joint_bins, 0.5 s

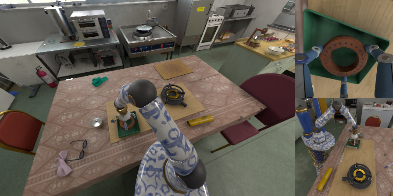R joints -47 44 3 103 -4 33 42, 370 351 53, 1 -1 -100, 98 17 1, 112, tips 0 -64 147, 56 31 147, -56 32 147. Torso joints 535. Base. Camera 17 158 795, 64 5 -77, 8 -100 0

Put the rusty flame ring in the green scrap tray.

128 136 127 127 128 121 128 178 128 107 129 155 144 130 101 143 130 128 128 128 128
